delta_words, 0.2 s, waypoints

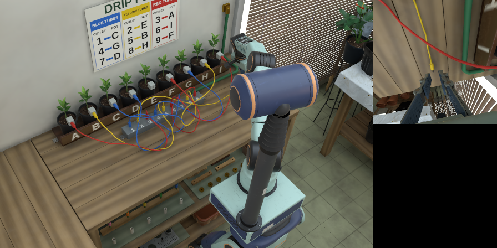R 353 1412 1635, 25 94 22, -64 -1 77, 26. Base. Camera 1486, 3 73 68, 100 -4 0

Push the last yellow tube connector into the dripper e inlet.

R left 1 down 20 cw 3 B500501500
